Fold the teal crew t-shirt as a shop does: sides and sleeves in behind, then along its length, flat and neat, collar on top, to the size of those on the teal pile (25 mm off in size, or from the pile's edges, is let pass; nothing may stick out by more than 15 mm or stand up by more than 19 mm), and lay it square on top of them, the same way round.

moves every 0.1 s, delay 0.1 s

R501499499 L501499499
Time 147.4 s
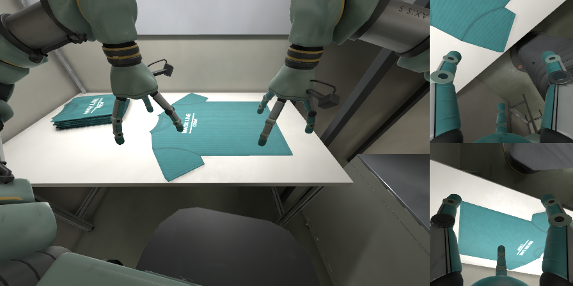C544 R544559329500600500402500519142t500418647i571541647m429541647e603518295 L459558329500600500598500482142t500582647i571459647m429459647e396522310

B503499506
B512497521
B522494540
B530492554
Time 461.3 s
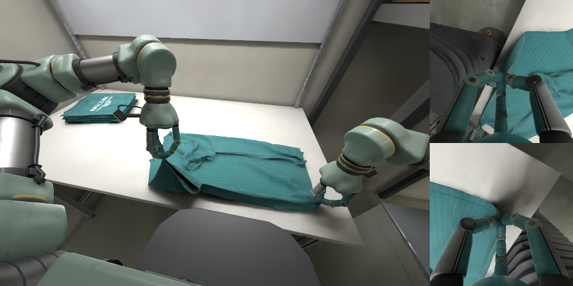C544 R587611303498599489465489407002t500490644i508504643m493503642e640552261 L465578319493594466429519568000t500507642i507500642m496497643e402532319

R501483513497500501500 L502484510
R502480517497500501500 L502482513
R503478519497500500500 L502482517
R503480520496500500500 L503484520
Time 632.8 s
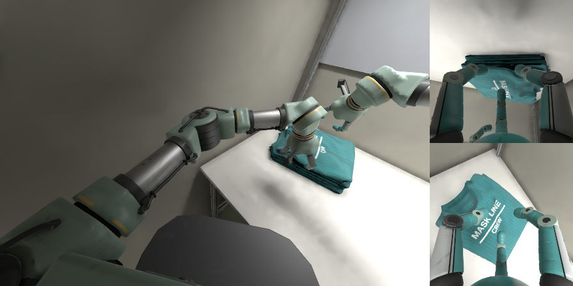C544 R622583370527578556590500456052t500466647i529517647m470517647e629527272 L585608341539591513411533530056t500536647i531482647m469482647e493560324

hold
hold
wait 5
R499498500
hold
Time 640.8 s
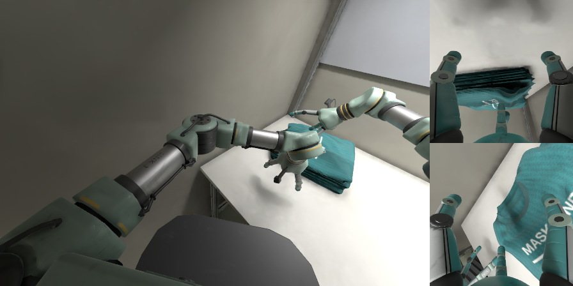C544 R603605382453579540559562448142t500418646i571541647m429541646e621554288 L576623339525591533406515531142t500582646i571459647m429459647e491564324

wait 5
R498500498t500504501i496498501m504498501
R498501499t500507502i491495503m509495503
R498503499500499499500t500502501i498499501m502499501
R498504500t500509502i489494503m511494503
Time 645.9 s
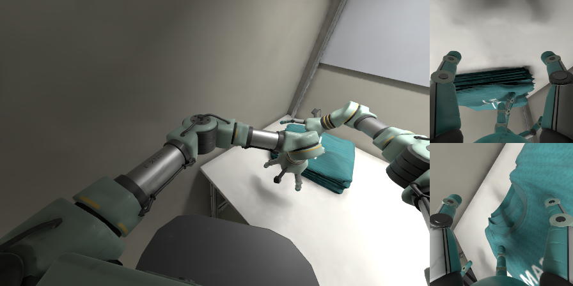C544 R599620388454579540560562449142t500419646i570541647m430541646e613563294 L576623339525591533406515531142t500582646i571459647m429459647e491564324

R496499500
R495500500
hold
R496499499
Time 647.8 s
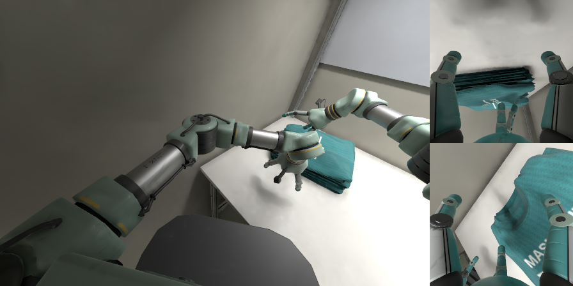C544 R600607387464583543566556449142t500419646i570541647m430541647e619551290 L576623339525591533406515531142t500582646i571459647m429459647e491564324

R509475492503503484500e506472491
R508476493503503484500
R508477493503502485500i501500500m499500500
R508479493503502486500
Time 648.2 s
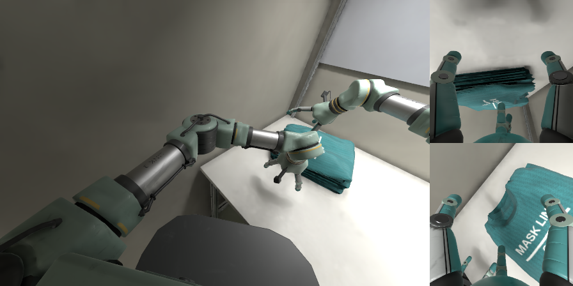C544 R604599385480586548573545449142t500419646i570541647m430541647e622542286 L576623339525591533406515531142t500582646i571459647m429459647e491564324

R508480493503502487500
R506481494502502488500
R505483494502502489500
R504485495502501491500
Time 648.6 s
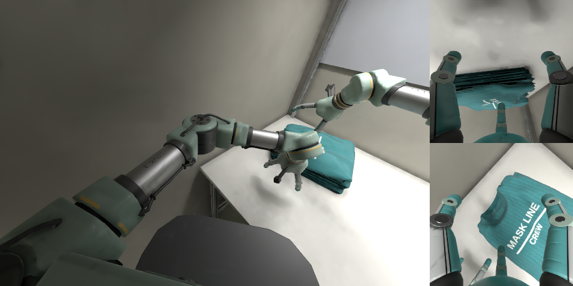C544 R607593383494586551578535449142t500419646i571541646m429541647e623536284 L576623339525591533406515530142t500582646i571459647m429459647e491564325

R503487495502501492500
R503489496501501493500
R502491496501501494500
R501493497
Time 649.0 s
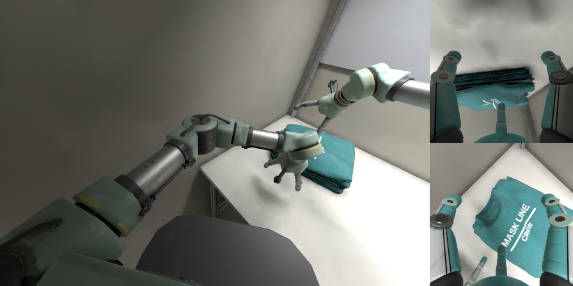C544 R609589382503585552580529448142t500419646i571541646m429541647e623532282 L576623339525591533406515531142t500582646i571459647m429459647e491564325

R500495498500500497500
hold
R499498499500500499500
hold
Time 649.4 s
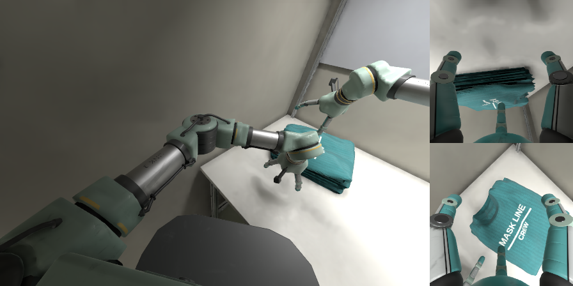C544 R610588382505585552581527448142t500419646i571541646m429541647e623531282 L576623339525591533406515531142t500582646i571459647m429459647e491564324

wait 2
R497500499500500502500t500501500i499500500m501499500
R496502500500500504500t500502500i497499500m503498500
R495504501501500506500t500505502i494497503m506497502
R495506502501499507500t500502500i498499500m502499499
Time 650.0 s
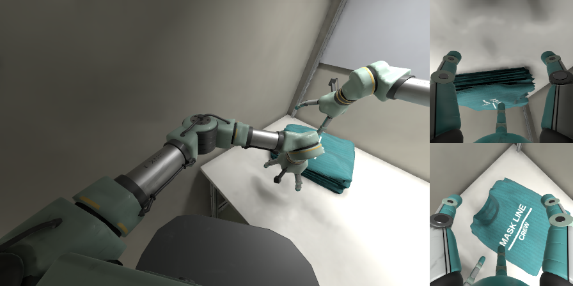C544 R610589382503585553580529448142t500420646i569540647m431540647e623533282 L576623339525591533406515531142t500582646i571459647m429459647e491564325

R494508503501499509500t500504502i495497502m504497502
R494509503500499510500t500510502i487492503m512493503
R493511504500499511500t500501500i499499500m502499500
R493511504501499512500t500508501i490494502m511494502
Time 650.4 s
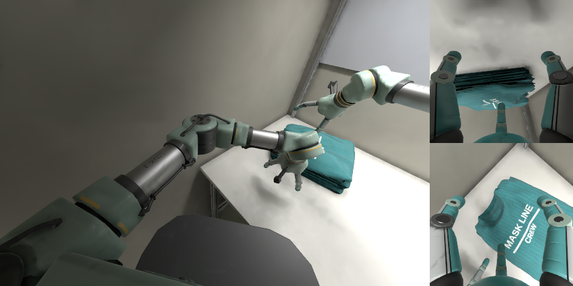C544 R607593384493585553577538449124t500429649i560534650m440534650e624537283 L576623339525591533406515531142t500582646i571459647m429459647e491564324

R492512505501499513500t500496498i505503497m495503497
R492512504501499513500t500504500i496498500m504498500
R491513505501499514500t500497498i506503497m494503497
R491513505501499514500t500505500i498499500m503498500
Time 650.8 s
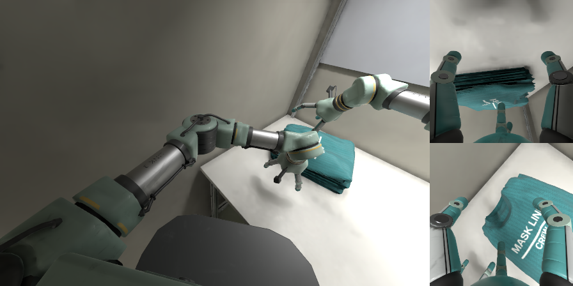C544 R605597386479582553571550450123t500429648i560534649m441534648e624544284 L576623339525591533406515531142t500582646i571459647m429459647e491564324

R491514505501499514500t500498499i503502498m497502498
R491513505501499514500t500499499
R491513504501499514500
R491512504501499513500
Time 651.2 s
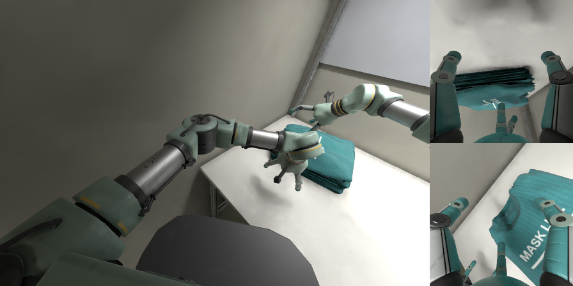C544 R602602388466577554562561451127t500428647i562536647m438536647e624551285 L576623339525591533406515531142t500582646i571459647m429459647e491564324

R492512504501499512500
R492511504501499511500
R493510503501499510500
R493508502501499509500
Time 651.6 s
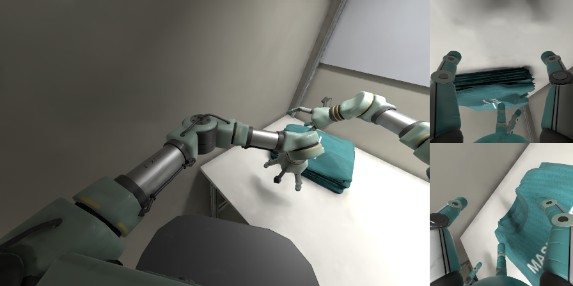C544 R599606390455571554554570453128t500428646i563536647m438536646e622558287 L576623339525591533406515531142t500582646i571459647m429459647e491564324

R494506501501499508500
R494505501501500507500
hold
R497501499500500502500
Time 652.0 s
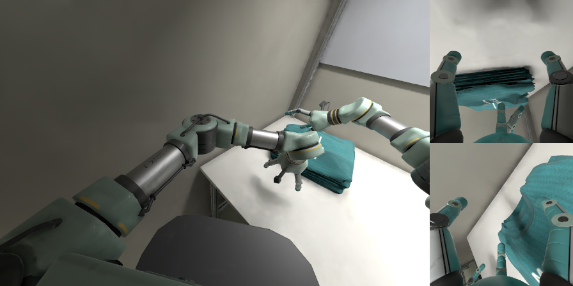C544 R598609391449567554548574453128t500428646i563536647m438536646e620562288 L576623339525591533406515530142t500582646i571459647m429459647e491564324

hold
hold
hold
hold
R498500499
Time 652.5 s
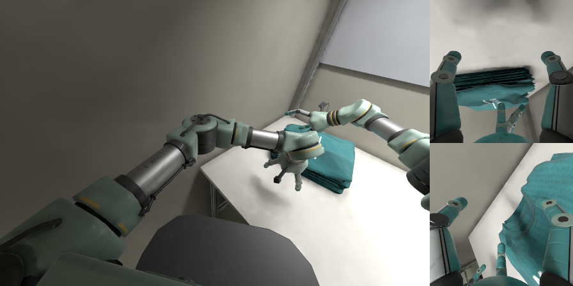C544 R598609391448567554548574453128t500428646i563536647m438536646e620562289 L576623339525591533406515531142t500582646i571459647m429459647e491564324

R498503499
R497505500
R497506499
R497506499
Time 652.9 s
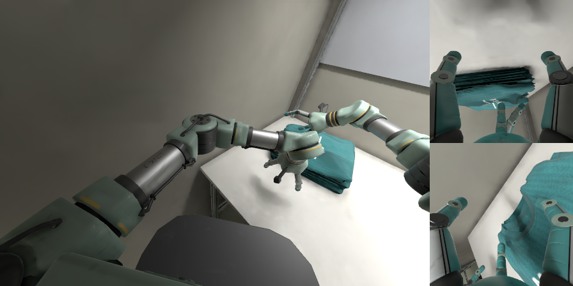C544 R598611391448567554548574453128t500428646i563536647m438536646e619563289 L576623339525591533406515531142t500582646i571459647m429459647e491564324

R497506499
R497505499t500499500i501500500m499500500
R497505499
R498505499
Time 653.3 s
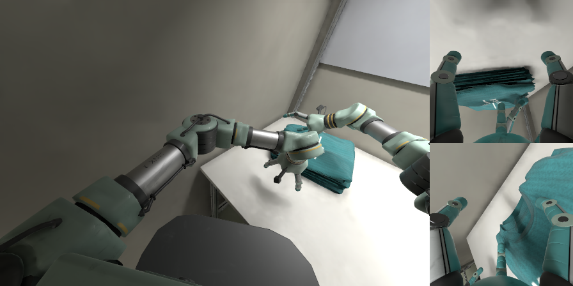C544 R597613391448567554548574453130t500427646i563536647m437536646e619564290 L576623339525591533406515531142t500582646i571459647m429459647e491564324

R498505499
R497505499i500501500m499501500
R497506499
R497506499
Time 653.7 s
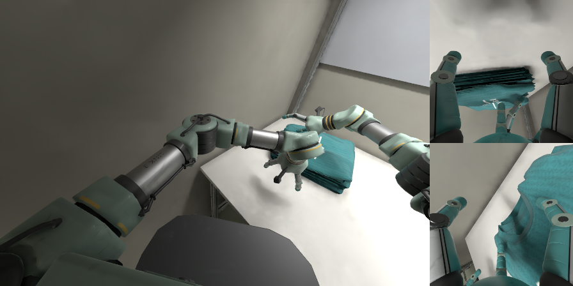C544 R597615392448567554548574454131t500427646i563537647m436537646e618566290 L576623339525591533406515531142t500582646i571459647m429459647e491564324

R498506499
R498505499t500499500i501500500
R498505499
R497505499t500498500m499500500
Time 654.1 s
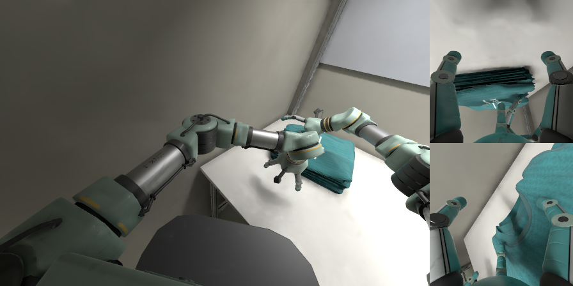C544 R597618392448567554548574453132t500426646i564537647m436537646e617567291 L576623339525591533406515531142t500582646i571459647m429459647e491564324

R496503500
R496501501i502501500m498501500
R495499501t500499500m499501500
R495499501t500498500i502501500m499501500
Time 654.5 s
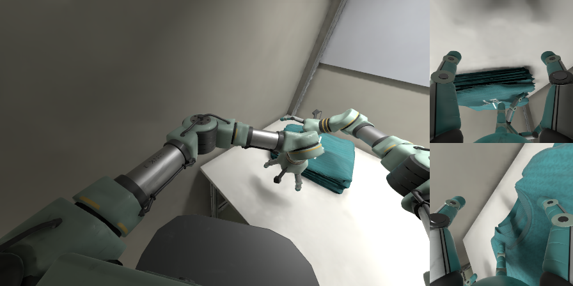C544 R596619393448567554548574453136t500424646i566538646m434538646e616568292 L576623339525591533406515531142t500582646i571459647m429459647e491564324

R495498501
R496498501t500498500i502501500m498501500
R496498501m499501500
R495498501t500499500i502501500m498501500
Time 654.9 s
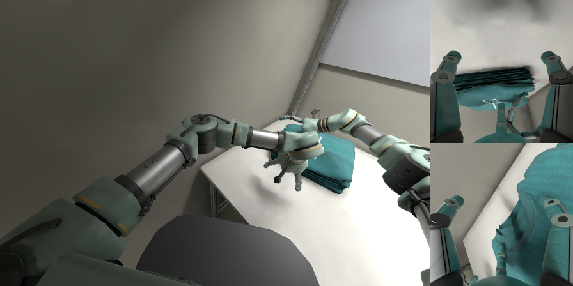C544 R596619394449567554548574453140t500422646i568539646m432539646e614568293 L576623339525591533406515531142t500582646i571459647m429459647e491564324

R495498502
R495498502t500498500i502501500
R495498502i502501500
R495498501i502501500m499501500
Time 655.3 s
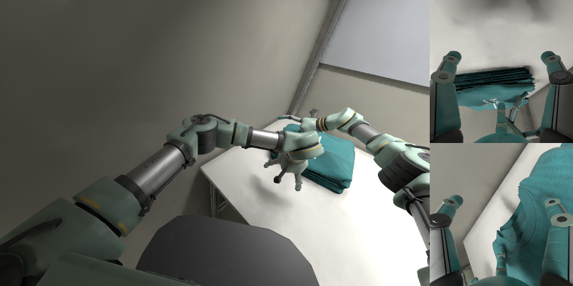C544 R595619395449567554548574453142t500420646i570540646m431540646e613568294 L576623339525591533406515531142t500582646i571459647m429459647e491564324

R495498501
R495498501
hold
Ri500500501
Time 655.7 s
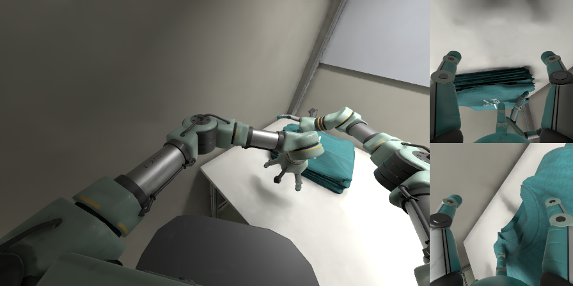C544 R594619396449567554548574453142t500419646i571541646m430541646e611568295 L576623339525591533406515531142t500582646i571459647m429459647e491564324

hold
Ri499500501
hold
Ri499499500
Ri499499500
hold
R498498497
R498498496i500500499
hold
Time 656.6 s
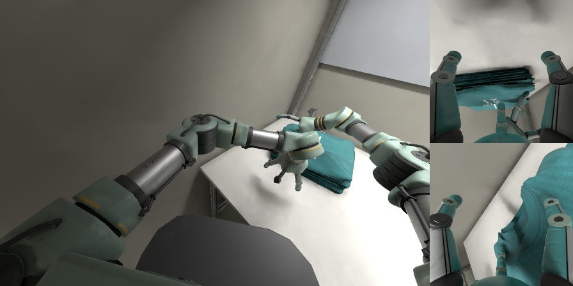C544 R593619396449567554548574453142t500419646i570540647m430541646e611568295 L576623339525591533406515531142t500582646i571459647m429459647e491564324

hold
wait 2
R497499498
R497500498
R497501498
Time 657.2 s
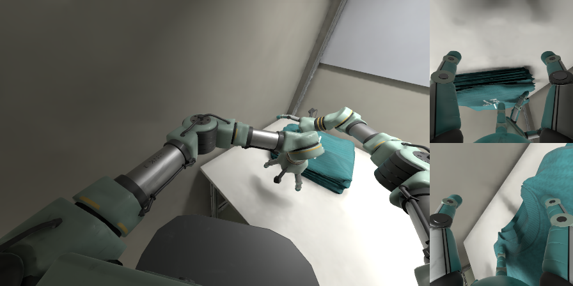C544 R593620396448567554548574453142t500419646i570541646m430541646e611568295 L576623339525591533406515531142t500582646i571459647m429459647e491564324

R498501498
R498501498
R497501498i500500501
R497501498
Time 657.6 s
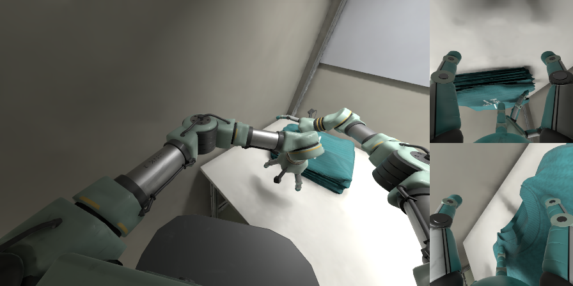C544 R593621396449567554548574453142t500419646i570540646m430541646e611569295 L576623339525591533406515531142t500582646i571459647m429459647e491564324

R497501498
R498501498
R497502498
R497502498500499500500
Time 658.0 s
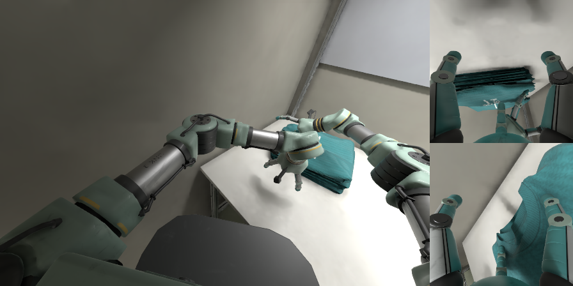C544 R593622396449567554548574453142t500419646i571540647m430541646e611569296 L576623339525591533406515530142t500582646i571459647m429459647e491564325

R498498498500500500500
Rm500500501
R498497498500500500500
Ri499502499
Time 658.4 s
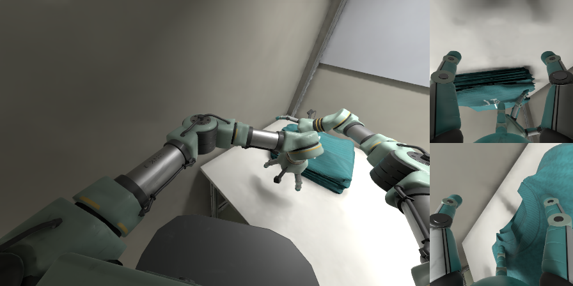C544 R593621397449567554549574454142t500419646i570540647m430541647e610569296 L576623339525591533406515530142t500582646i571459647m429459647e491564324

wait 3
R497498497
R496499498i500501500
R495499499
R494499500
R494499500
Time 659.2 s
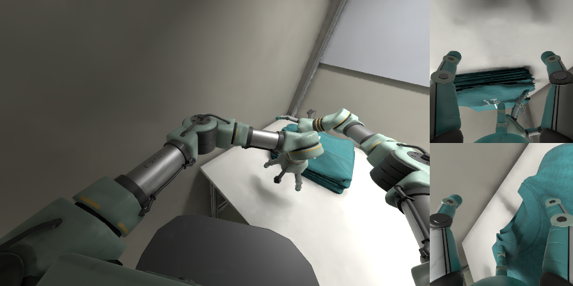C544 R593621397449567554549574454142t500419646i571541646m430540647e610569296 L576623339525591533406515531142t500582646i571459647m429459647e491564325

R494499500
R495499500
R495499500i499500501
R495499500
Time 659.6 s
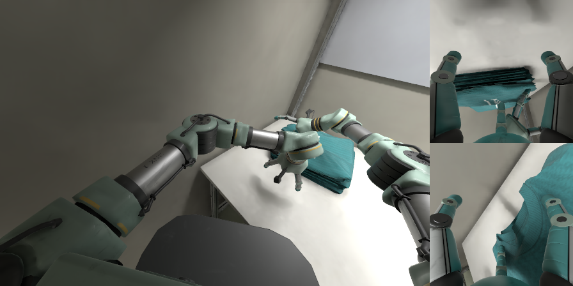C544 R592622398449567554549574454142t500419646i571541646m430540647e609569297 L576623339525591533406515531142t500582646i571459647m429459647e491564325

R494499500
hold
Ri499499501
Ri498499501m500500499
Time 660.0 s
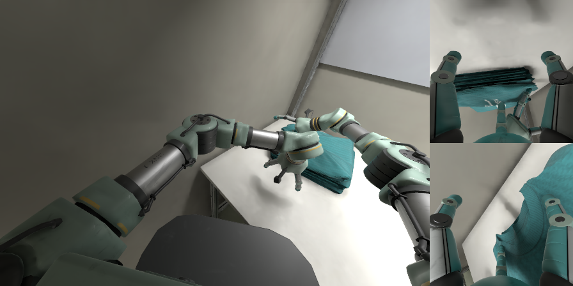C544 R591622398449567554549574454142t500419646i571541646m430540647e608569298 L576623339525591533406515530142t500582646i571459647m429459647e491564325

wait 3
R497498497
R497496497
R497493497
R498489497i498499500m500500501
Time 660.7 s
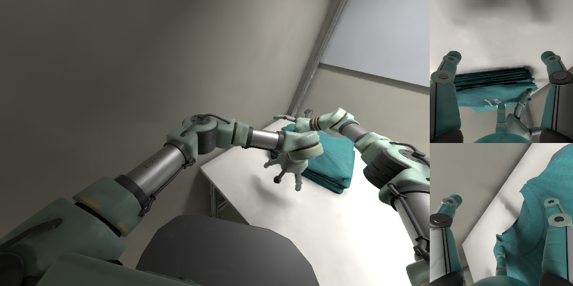C544 R591622398449567554549574454142t500419646i570541647m430540646e608569298 L576623339525591533406515531142t500582646i571459647m429459647e491564324

R498485497
R498480497i500500499
R499476496500500499500
R506473491500499494500i502501500
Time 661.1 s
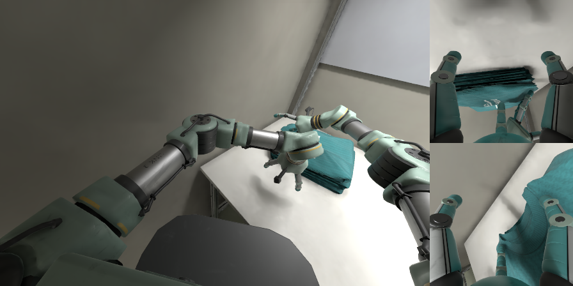C544 R591617398449567554548574454142t500419646i569540647m430541647e610566297 L576623339525591533406515531142t500582646i571459647m429459647e491564324

R512473485500499489500
R518474480500499484500
R520475478500500483500t500499501
R520476478500500483500
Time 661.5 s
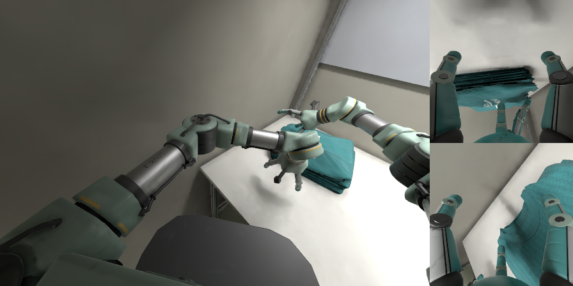C544 R595609394457573553558568454142t500419646i570541647m430540647e618557291 L576623339525591533406515531142t500582646i571459647m429459647e491564324

R520476479500500483500
R519477480500499483500
R519477481500499483500
R519478481500499484500
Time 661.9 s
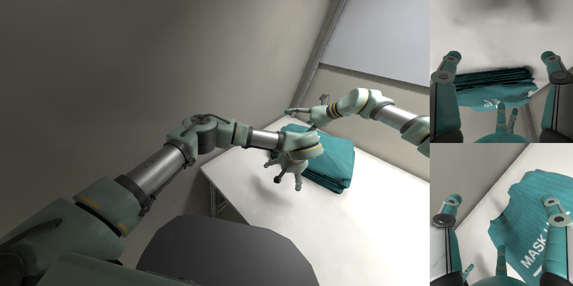C544 R604601387474580554571554455142t500418647i570541647m430540647e624548285 L576623339525591533406515531142t500582646i571459647m429459647e491564324

R518478481500499484500
R517479482499500485500
R516480483499500485500m499500500
R516481484500500486500
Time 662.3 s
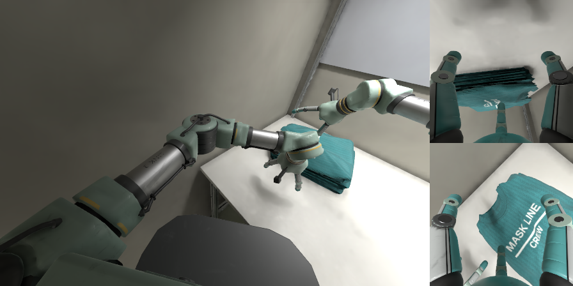C544 R611595382488584553580540455142t500418647i570541647m429541647e627540280 L576623339525591533406515531142t500582646i571459647m429459647e491564325

R515482484500499487500
R514483485500500488500
R513484486500500488500
R511485487500500489500
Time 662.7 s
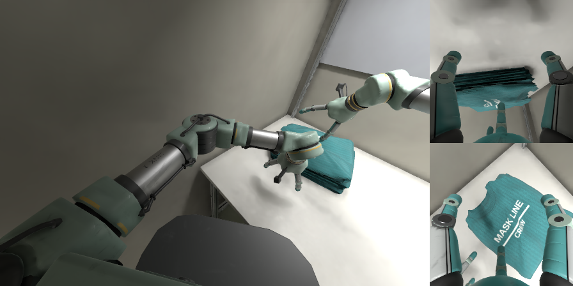C544 R616590377500585553585528455142t500418647i570541647m429541647e629535276 L576623339525591533406515531142t500582646i571459647m429459647e491564325

R510486488500499490500
R509487489499500491500
R509488490500500492500
R507490491500500493500
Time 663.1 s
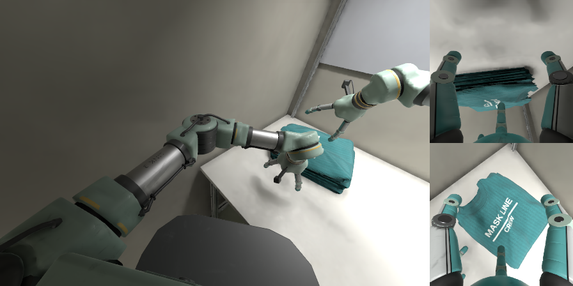C544 R620586374508584553587520456142t500418647i570541647m429541647e630531273 L576623339525591533406515531142t500582646i571459647m429459647e491564325

R506491492500500494500
R504492494500500495500
R504494495500500496500
R502495496500500497500
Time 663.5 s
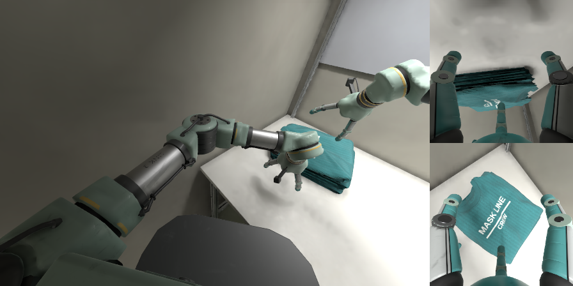C544 R623584372514583554589513456142t500418647i570541647m429541647e631530271 L576623339525591533406515531142t500582646i571459647m429459647e491564325

R501496497
hold
R499498498
hold
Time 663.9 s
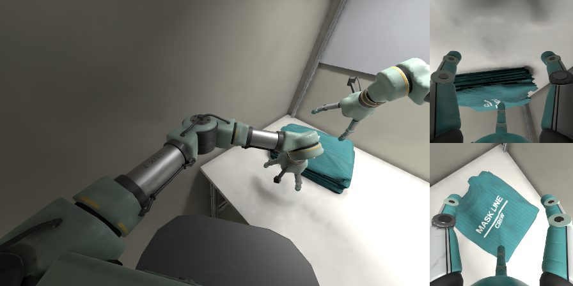C544 R623583371515583553589512456142t500418647i570541647m429541647e631529271 L576623339525591533406515531142t500582646i571459647m429459647e491564325

hold
hold
hold
R499498500
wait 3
R500500499500501501500
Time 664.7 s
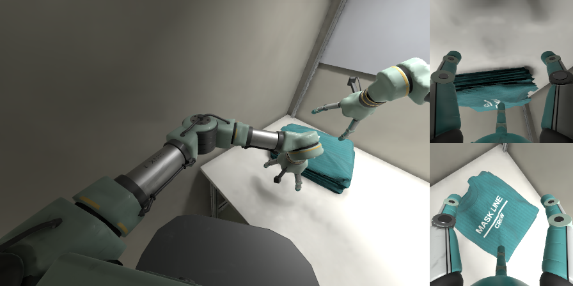C544 R624583371515583553589512456142t500418647i570541647m429541647e631529271 L576623339525591533406515531142t500582646i571459647m429459647e491564325

R502502499500502503500
R504504500501503506500
R506505500501503507500
R507507500502504509500
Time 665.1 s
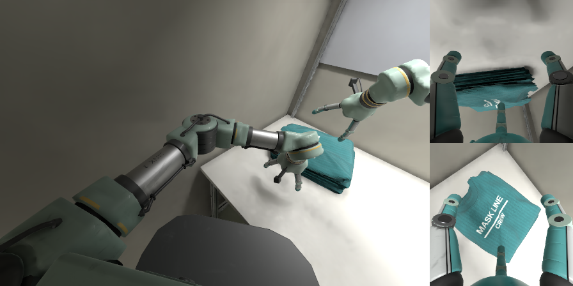C544 R625585372512584553587517454142t500418647i570541647m429541647e631531270 L576623339525591533406515531142t500582646i571459647m429459647e491564325

R508508500502504509500
R509509500502505511500
R509509500502505511500t500501500i499499500m502500500
R510511500502506513500t500500499i500500499m501500500
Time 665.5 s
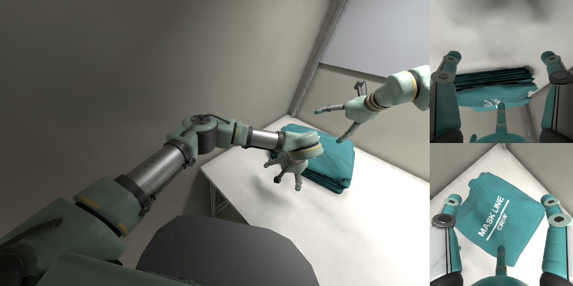C544 R628588372504584555581529449142t500419647i570540647m430540647e633535269 L576623339525591533406515531142t500582646i571459647m429459647e491564325

R510511501502506513500
R512512501502507514500i501501500
R512512501502507514500
R512513501502507514500
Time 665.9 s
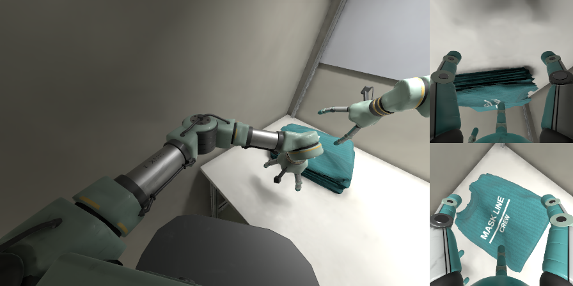C544 R632592373496583556572541444142t500419646i571541646m430540647e635540269 L576623339525591533406515531142t500582646i571459647m429459647e491564325

R512513501503507514500
R512513500503507515500
R512513500503507515500i499499500
R512513500502507514500
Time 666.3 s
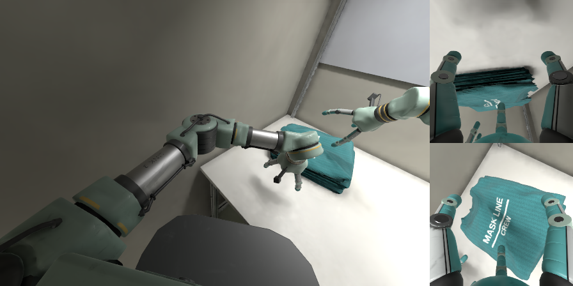C544 R636598374486579559558555440142t500418646i570541647m430540647e636546268 L576623339525591533406515531142t500582646i571459647m429459647e491564325

R511513500502507514500
R510512501502506513500
R510511500502506513500
R509510500502505512500
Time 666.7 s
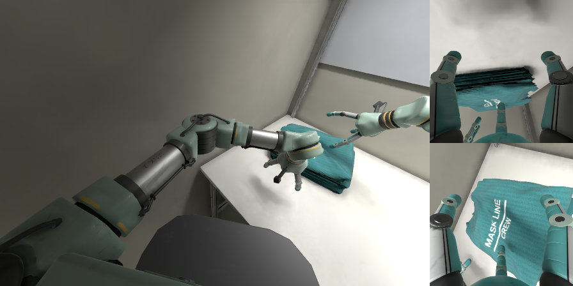C544 R640602374479576562545563437142t500418646i570540647m430540647e636552269 L576623339525591533406515531142t500582646i571459647m429459647e491564325

R509509500502505511500
R507508500502505509500
R506507500502504508500
R504505500501504507500
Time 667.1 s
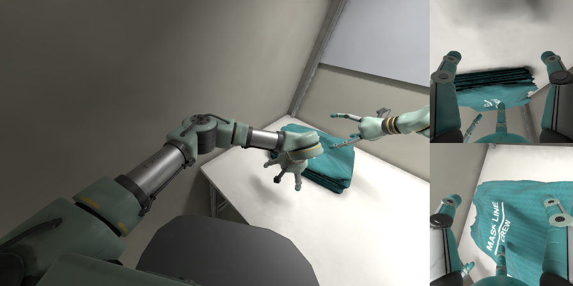C544 R643606375473571565533570437142t500418646i570540647m430540647e635556270 L576623339525591533406515531142t500582646i571459647m429459647e491564325

R503505499501503506500
R501502499501502504500
hold
hold
